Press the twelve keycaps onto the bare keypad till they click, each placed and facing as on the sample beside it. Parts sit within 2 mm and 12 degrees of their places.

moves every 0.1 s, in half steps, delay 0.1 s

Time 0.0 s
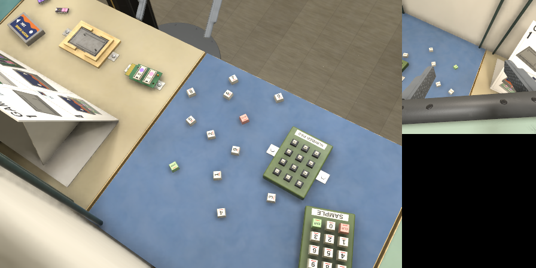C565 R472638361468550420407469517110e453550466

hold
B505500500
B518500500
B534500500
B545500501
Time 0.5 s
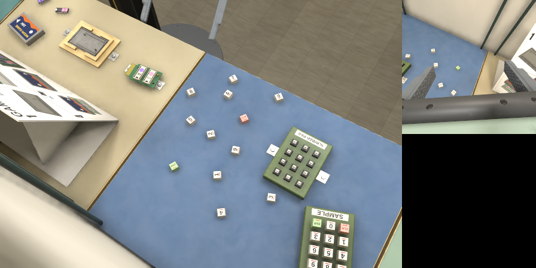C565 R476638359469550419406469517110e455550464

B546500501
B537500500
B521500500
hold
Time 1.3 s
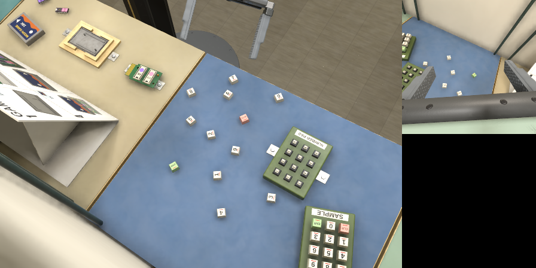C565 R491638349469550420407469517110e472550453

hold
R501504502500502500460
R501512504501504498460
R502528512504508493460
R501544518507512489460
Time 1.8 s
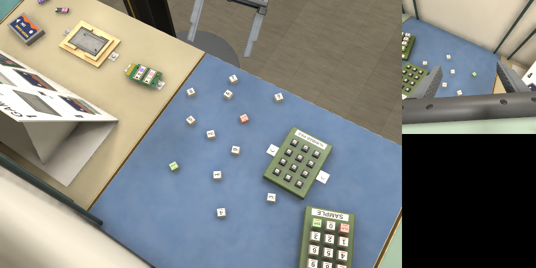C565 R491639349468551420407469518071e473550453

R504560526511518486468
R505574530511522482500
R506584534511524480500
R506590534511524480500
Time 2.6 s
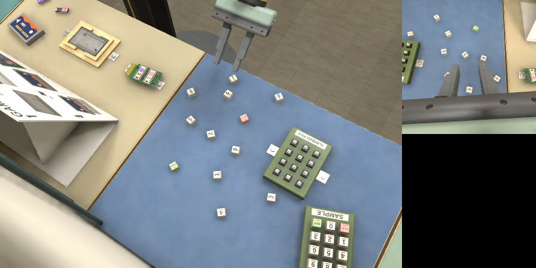C565 R493672362461570440411489545030e485557438

R503572530505522482500
R503560524504518486500
R502544514502512491500
R502528506501506496500
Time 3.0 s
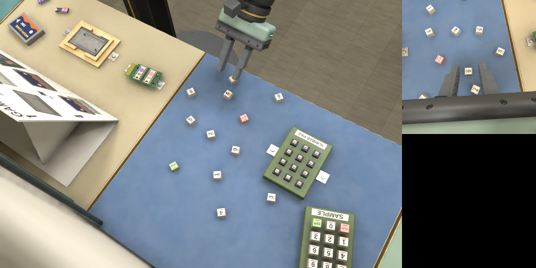C565 R494688368461577450420498560030e490563431

R499512504
hold
R500500500
hold
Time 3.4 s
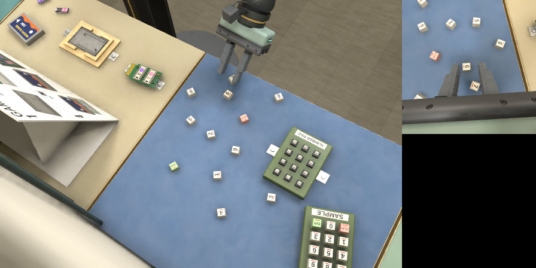C565 R494692369461578451421500562030e492565429

R500502500
R498508494
R497518489
R495528485
R495534483
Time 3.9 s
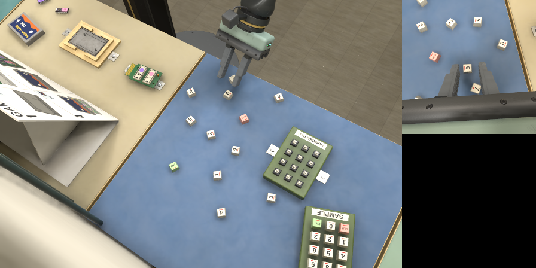C565 R493695367461578451421500562030e493566427

R493534483e507526469
R494532487e506522473
R497524490
R501514496
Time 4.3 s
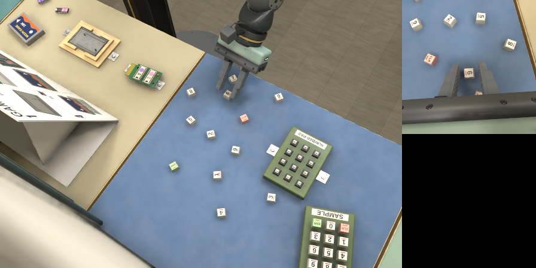C565 R492702364461578451421500562030e496572421

R500506500
hold
hold
hold
R500500500500500500470
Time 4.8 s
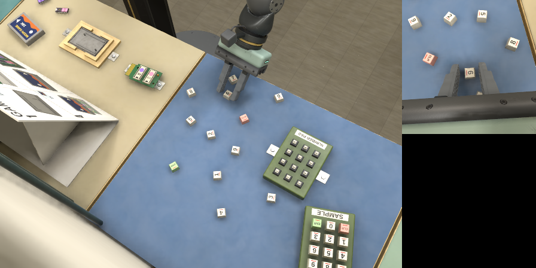C565 R492703364461578451421500562030e497573420

hold
hold
hold
R500494500
R500484500
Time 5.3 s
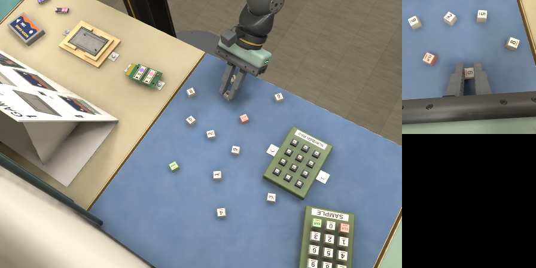C565 R492703364461578451421500562015e497573420

R501470498500498500500
R503458491501492498500
R511452480503482497500
R520454469505468496500
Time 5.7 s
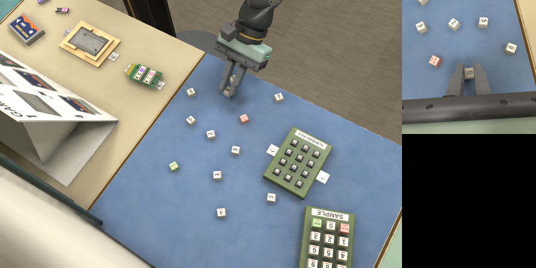C565 R493697363463579450420500559015e493569423

R528466456507458496500
R533480448508450498500
R536492445506444498500
R536498447506444498500
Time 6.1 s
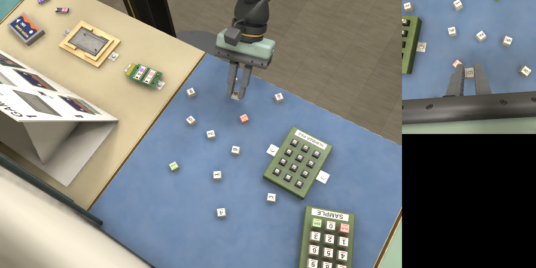C565 R498690354481582446406499533015e486564426

R536500447506444498500
R536500447504444499500
R536500447499444498500
R536498447498444499500
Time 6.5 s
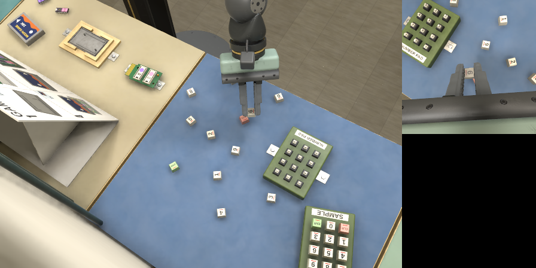C565 R506690343505584446400499490015e483566422

R536496445497444497500
R539498449497444497500
R536498447494444495500
R537498449492444494500
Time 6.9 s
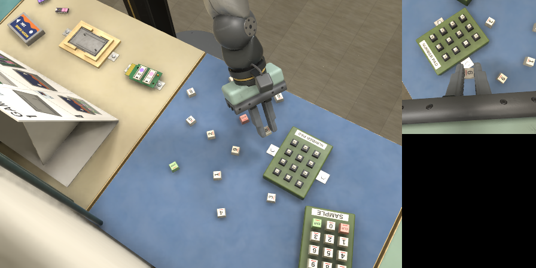C565 R514690331528583452413500450015e471571411

R532500453493450492500
R526506461495458491500
R519510473496470495500
R512510484497482497500
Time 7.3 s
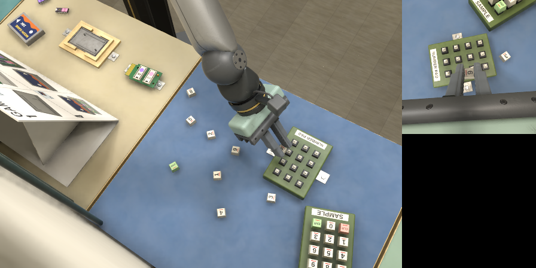C565 R521690322548579463438500421015e460581400

R507508494
hold
R500500500500500500500
hold
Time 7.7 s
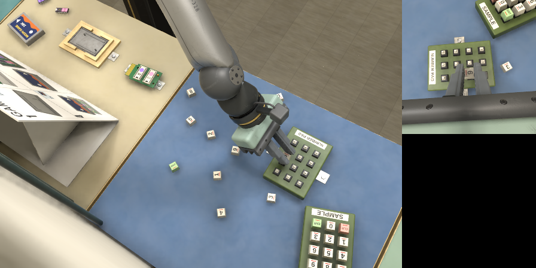C565 R523692319552578466445500417015e457585397

hold
R498506501500498500500
R496514499500496500500
R498516499
R500514500
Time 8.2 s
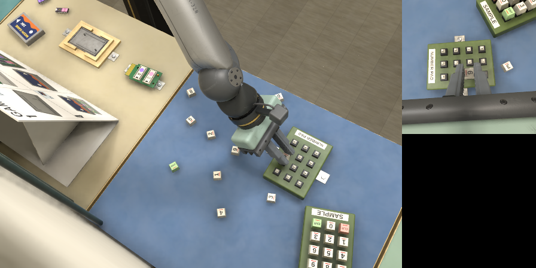C565 R522693319552578467446500416015e457586396

R501516502
R500518500
R500518500
R500526500
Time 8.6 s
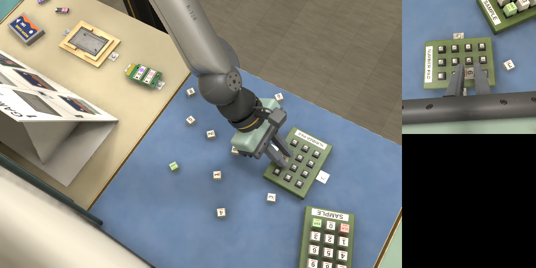C565 R522696319553578466447500416015e456588395

R500526500
R500524500
R500512500
R500500500
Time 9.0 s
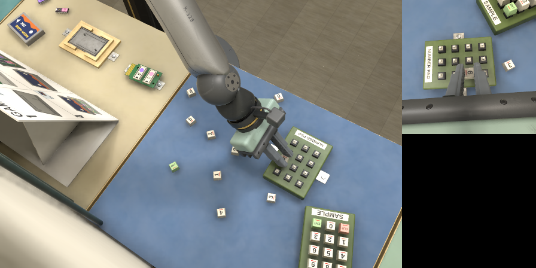C565 R522696320554577466447500415015e454589395

R500498500
hold
hold
R500498500500500500510
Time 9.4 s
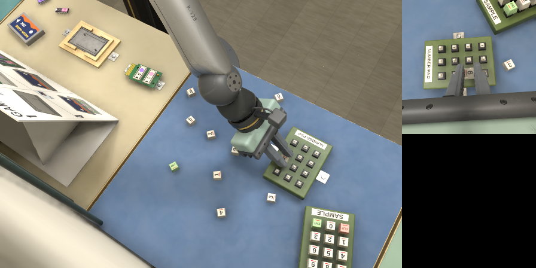C565 R522696320553578467446500416015e456588395

R500498500500500500504
hold
hold
R500496500
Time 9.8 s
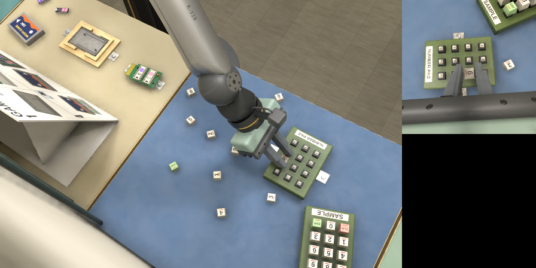C565 R522696319553578467446500416019e456588395

R500488500
R500480500500502500500
R498476501500504500500
R493480504500514500500
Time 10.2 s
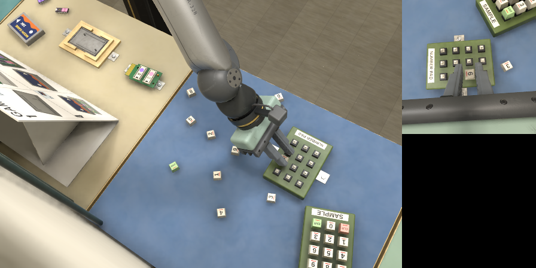C565 R522692319552578466446500416019e457586396

R486488508500526500500
R481496512500538500500
R473498514500550500500
R466500521500556500500
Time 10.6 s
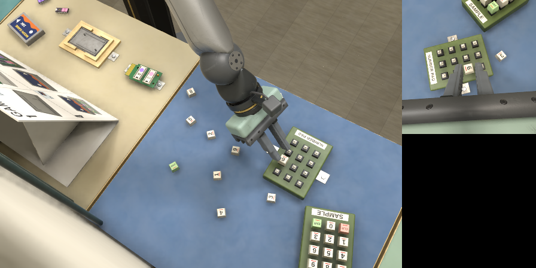C565 R519690321543578455428500431019e458581401

R462500526500558500500
R458500527500558500500
R459502529500556500500
R455502530499556502500
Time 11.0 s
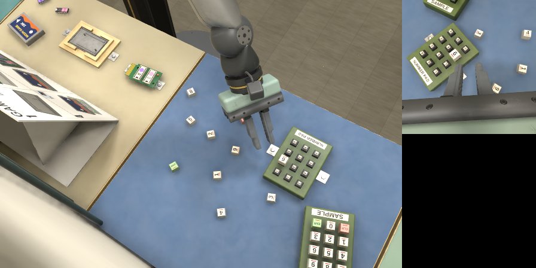C565 R510690327521578441405501468019e459576405

R452502533501558502500
R448500536500558500500
R444500538500558500500
R443500540501558502500
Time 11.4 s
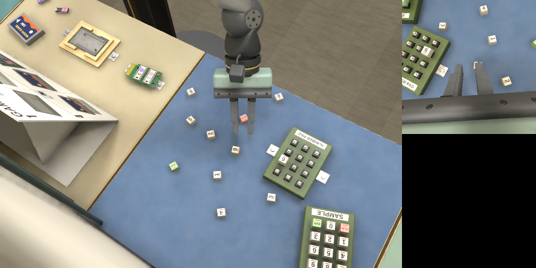C565 R499690335493578437401501511019e464572409

R440500543501558502500
R439502546500558500500e505498503
R435506547500558500500
R438514544501552502500
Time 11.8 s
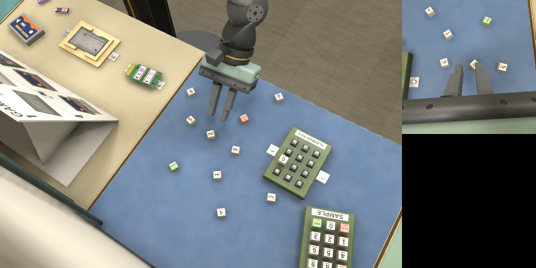C565 R486690344467578446415501553019e466571411

R449524538501544502500
R463528530500532500500
R478526517500518500500
R490518507500508500500
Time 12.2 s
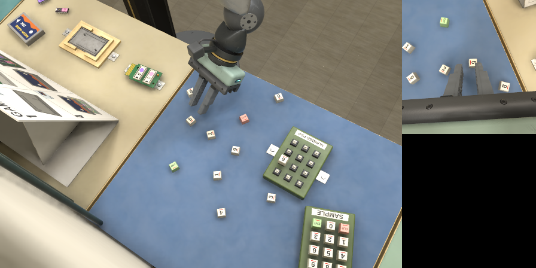C565 R475695352453577458434501575019e467573409

hold
hold
hold
R500500500
R497504497500500500511
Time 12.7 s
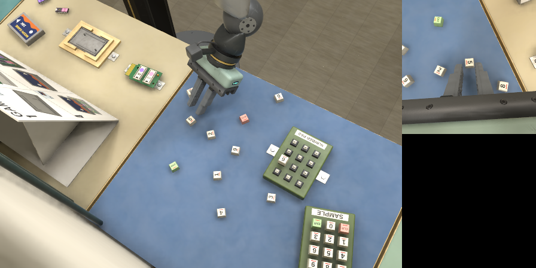C565 R475697352452577459436500576019e468574407

R489512491
R483522484
R480526483
R483524486e488520481
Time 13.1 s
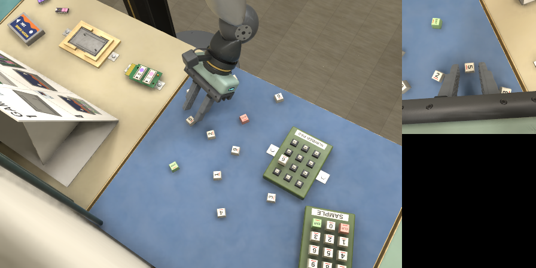C565 R472700350452577459436500577030e467576406

R489516491
R495510497
hold
hold
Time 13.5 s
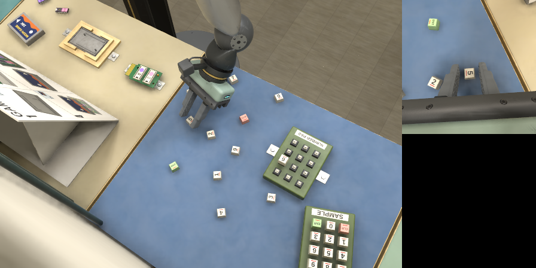C565 R470703348452577459436500577030e465579403

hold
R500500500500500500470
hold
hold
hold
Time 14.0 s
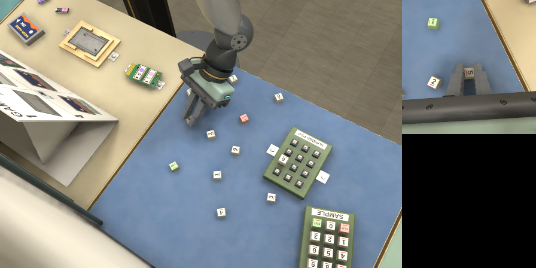C565 R470703348452577459436500576015e466579403

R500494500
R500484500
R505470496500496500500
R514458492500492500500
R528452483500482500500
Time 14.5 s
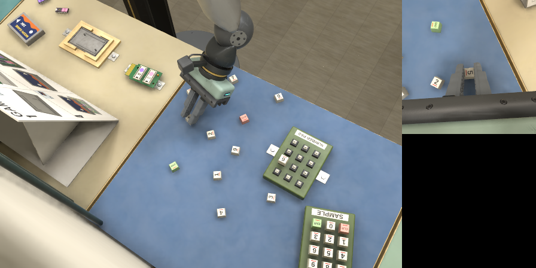C565 R470700348452577458435500576015e465576405

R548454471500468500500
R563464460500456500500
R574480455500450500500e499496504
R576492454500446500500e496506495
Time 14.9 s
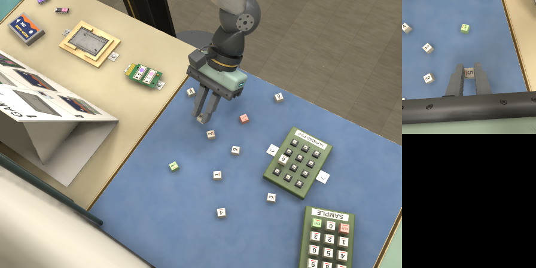C565 R480690342463577449419500559015e466571410

R572498455500444500500e495508491
R571500460500444500500
R568500461499444498500
R564502462499444498500
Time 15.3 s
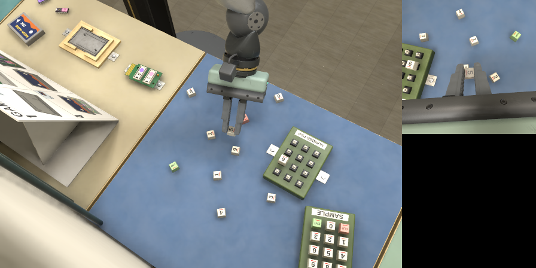C565 R496689333486578439402499522015e465573409

R560500465500444500500
R557500468500444500500
R553500469499444498500
R551500470499444498500
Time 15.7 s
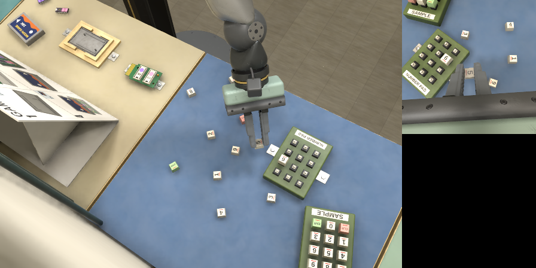C565 R510689325512578438402499480015e464575406

R548500473500444500500
R546500478500444500500
R542500479499446498500
R534502481499450498500
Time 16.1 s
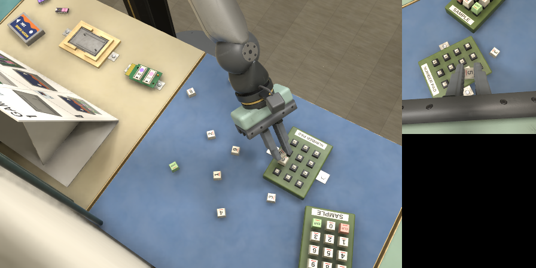C565 R521689319537578449420499441015e464579402

R528508488500458500500
R519510492500470500500
R511510495500482500500
R503508497
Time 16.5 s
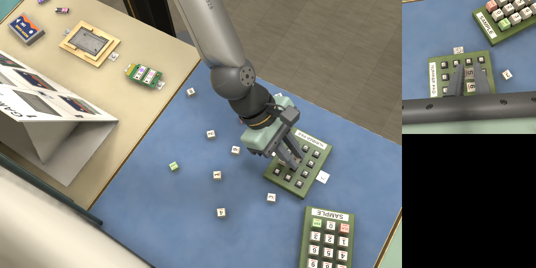C565 R527691316551578463442499418015e465585398

R502504499500498500500
hold
hold
R500506500
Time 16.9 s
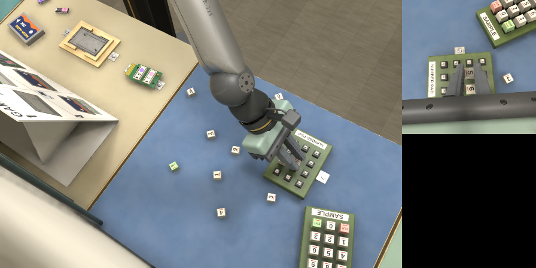C565 R527692316553578465445500416015e465586397

R500514500
R500516500
R500514500
R500514500
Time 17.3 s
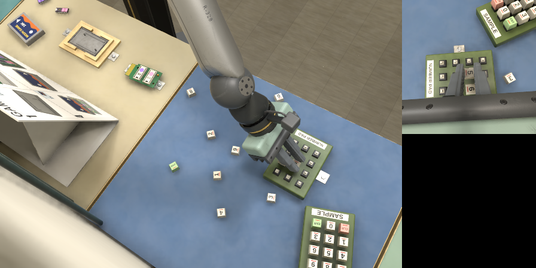C565 R528694316553578465445500416015e465588396

R498516501
R500518500
R500526500
R500526500502500501500
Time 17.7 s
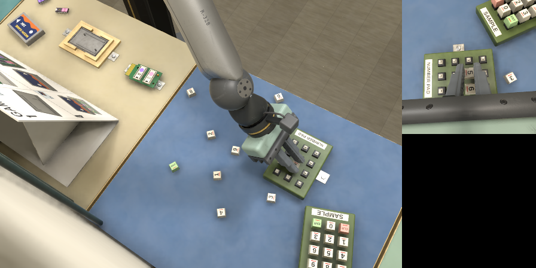C565 R527696316553577465445499416015e463589394

R500524500
R500512500
R500500500
R500498500
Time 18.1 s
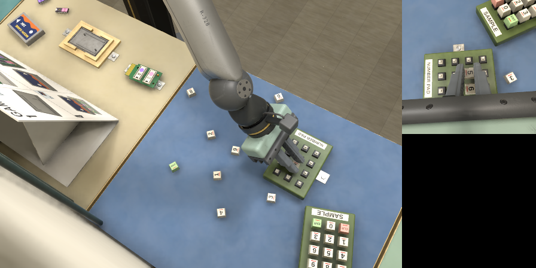C565 R527696316553577465445500416015e463589394

hold
hold
R500498500500500500510
R500498500500500500504
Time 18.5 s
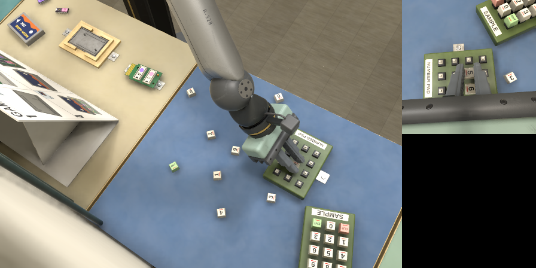C565 R527696316553578465445500416015e464589395

hold
hold
R501496502
R501488502
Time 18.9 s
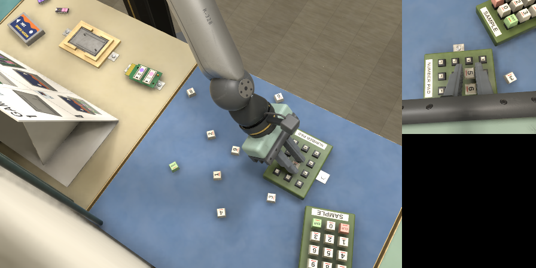C565 R527695316553578466445500416019e465589395

R500480500500502500500
R500476500500504500500
R501478504500514500500
R498488509500526500500
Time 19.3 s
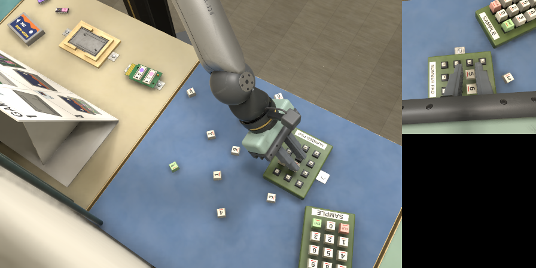C565 R527691316552578464443500418019e466586397

R498496515500538500500
R499500519500548500500
R501500523500554500500
R499500525500556500500
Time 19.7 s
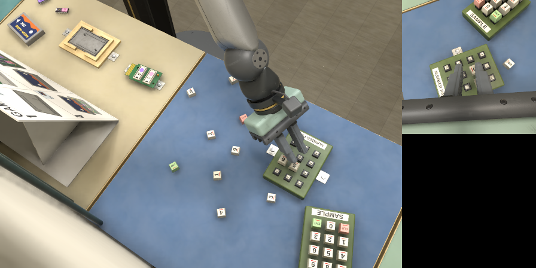C565 R527690320538577450420500440019e468581401

R498500528501556502500
R499500530501556502500
R499500532500556500500
R496502535500556500500e539500513
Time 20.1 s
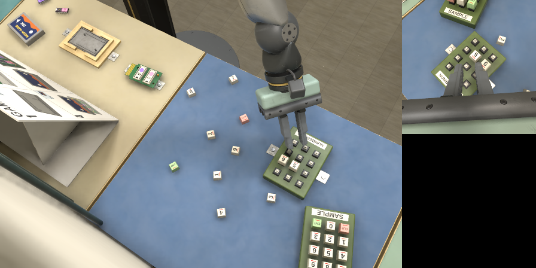C565 R527690326514578439402500478019e477577406

R498500536501556502500e538504509
R499500540501556502500e540508507
R500500542500556500500e539510505
R501502544500558500500e539514503
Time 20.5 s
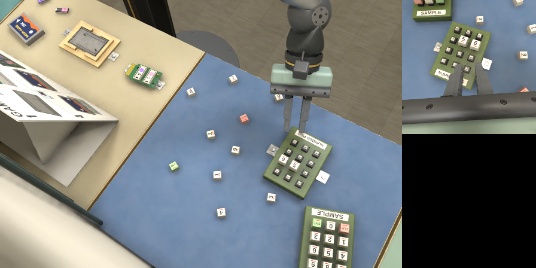C565 R526690334487578438402500521019e485577409

R501502544500556500500
R500500548501556502500
R499500551501556502500
R501500552500556500500
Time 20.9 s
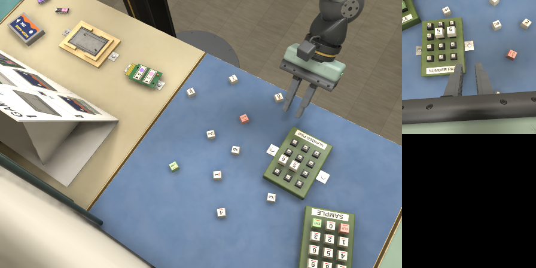C565 R526690345462578450420500560019e494580410

R501502552500556500500
R502504556500556500500
R502512554501550502500
R499524546501542502500e517530487
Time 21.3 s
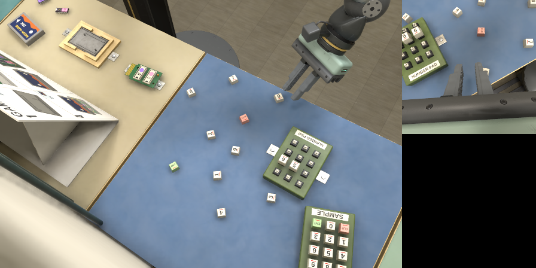C565 R527690357445578469452501587019e500584410

R502530533500532500500
R499528519500518500500
R500518508500508500500
hold
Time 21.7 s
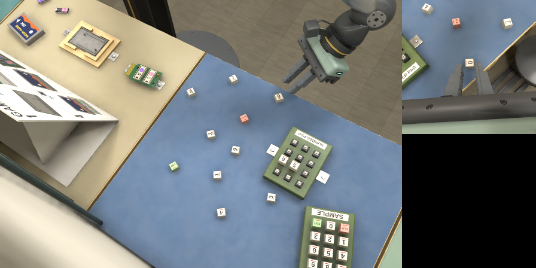C565 R527696363440577481470500595019e504590408

hold
hold
R491508497502500499511
R481518493
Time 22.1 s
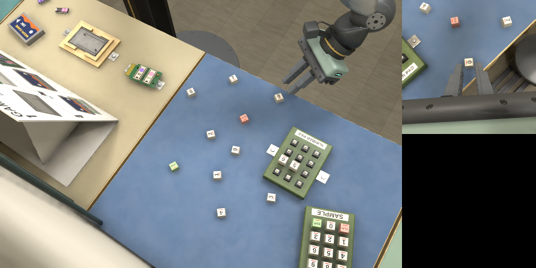C565 R526697363440577481471500596019e504591408

R474524491
R477524492
R484520494
R491514497
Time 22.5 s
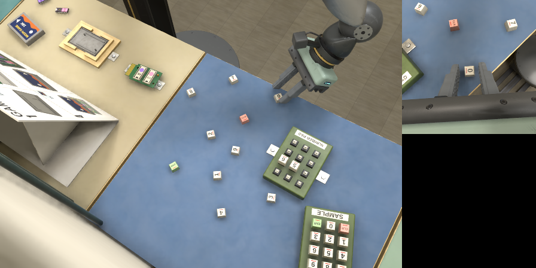C565 R522702361440578482471499596030e503592406

R496508499
hold
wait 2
R500498500500500500470
hold
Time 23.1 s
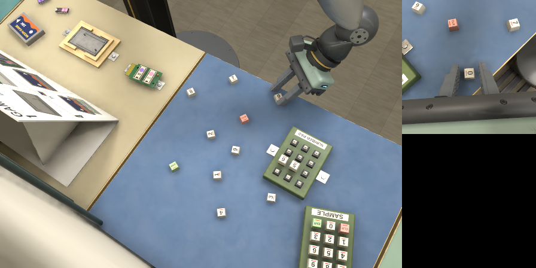C565 R521703361440578482471499596030e502593405

hold
hold
R500496500
R500484500
